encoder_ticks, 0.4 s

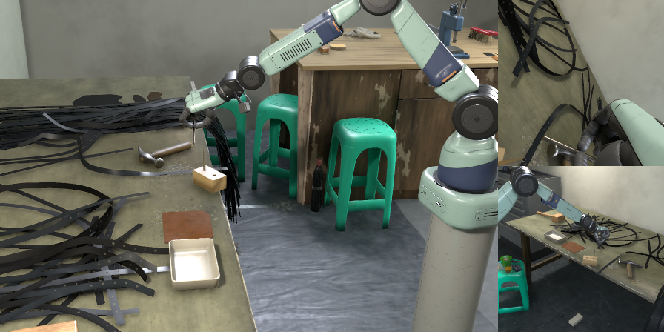R joints 39 47 13 79 -20 3 -22, 669 -368 154, 17 -41 -90, 98 1 18, 0, tips 18 37 106, 19 53 108, 7 44 67, -10 41 60, -21 40 55. Camera 1002 1201 767, -28 -87 -41, -96 29 3
2488,2577,2191,2952,1821,2078,1803,0,18,37,106,19,53,108,7,44,67,-10,41,60,-21,40,55

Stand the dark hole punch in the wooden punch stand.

2170,2527,1828,3117,1888,1885,1764,1,19,40,105,19,50,107,7,44,67,-10,41,60,-20,40,55
